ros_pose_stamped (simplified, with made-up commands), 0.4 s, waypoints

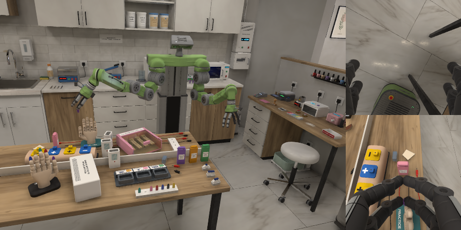R 440 -793 298, 4 -63 -78, -100 -5 -1, 0, tips 19 -6 146, 18 7 146, -18 8 147, -18 -8 147. L 541 283 140, 27 2 -96, 45 -89 10, 126, tips 18 74 147, 18 -74 147, -18 -74 147, -18 74 147. Base. Camera 1943 -569 836, -89 25 -38, 25 97 5
right_pose: {position: {x: 0.4396, y: -0.7926, z: 0.2984}, orientation: {x: 0.683, y: -0.650, z: 0.245, w: 0.225}}
right_gripper: {position: 0.0000}
right_thumb: {thumb_x: 0.0187, thumb_y: -0.0065, thumb_z: 0.1457}
right_index: {index_x: 0.0184, index_y: 0.0068, index_z: 0.1459}
right_middle: {middle_x: -0.0184, middle_y: 0.0076, middle_z: 0.1466}
right_ring: {ring_x: -0.0184, ring_y: -0.0076, ring_z: 0.1467}
left_pose: {position: {x: 0.5415, y: 0.2833, z: 0.1405}, orientation: {x: 0.963, y: 0.235, z: 0.133, w: 0.021}}
left_gripper: {position: 0.1261}
left_thumb: {thumb_x: 0.0184, thumb_y: 0.0740, thumb_z: 0.1466}
left_index: {index_x: 0.0184, index_y: -0.0741, index_z: 0.1465}
left_middle: {middle_x: -0.0184, middle_y: -0.0741, middle_z: 0.1465}
left_ring: {ring_x: -0.0184, ring_y: 0.0741, ring_z: 0.1465}
base: {forward: 0.0000, left: 0.0000, turn_left: 0.000}

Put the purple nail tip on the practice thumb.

right_pose: {position: {x: 0.4362, y: -0.7935, z: 0.2256}, orientation: {x: 0.681, y: -0.653, z: 0.243, w: 0.226}}
right_thumb: {thumb_x: 0.0187, thumb_y: -0.0046, thumb_z: 0.1449}
right_index: {index_x: 0.0184, index_y: 0.0030, index_z: 0.1441}
right_middle: {middle_x: -0.0184, middle_y: 0.0020, middle_z: 0.1438}
right_ring: {ring_x: -0.0184, ring_y: -0.0020, ring_z: 0.1438}
left_pose: {position: {x: 0.5416, y: 0.2826, z: 0.1409}, orientation: {x: 0.963, y: 0.235, z: 0.133, w: 0.021}}
base: {forward: 0.0000, left: -0.0002, turn_left: 0.000}
